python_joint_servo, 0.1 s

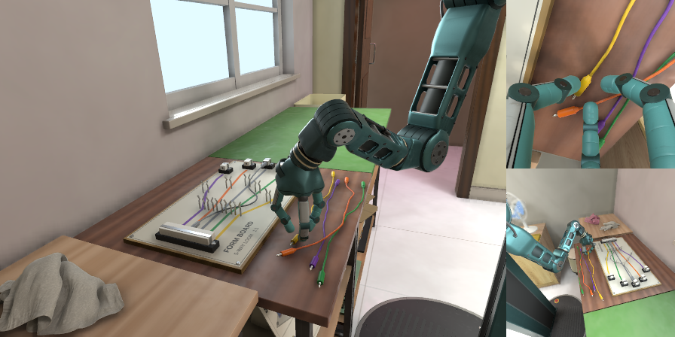R joints -66 15 104 -33 -95 -133, 297 347 29, 0 0 -100, -99 -15 0, 28, tips 0 -22 152, 19 11 152, -20 11 152. Torso joints 628. Base. Camera 11 852 400, 58 -73 -37, -80 -60 -7
arm.servo_j([-1.157, 0.265, 1.822, -0.577, -1.657, -2.313])
arm.gripper.move(0.028)
arm.move_thumb(0.000, -0.022, 0.152)
arm.move_index(0.019, 0.011, 0.152)
arm.move_middle(-0.020, 0.011, 0.152)
torso.move(0.628)
base.move(0.000, 0.000, 0.000)

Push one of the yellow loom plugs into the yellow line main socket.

arm.servo_j([-1.158, 0.251, 1.790, -0.578, -1.618, -2.283])
arm.gripper.move(0.020)
arm.move_thumb(0.000, -0.017, 0.152)
arm.move_index(0.015, 0.009, 0.152)
arm.move_middle(-0.016, 0.009, 0.152)
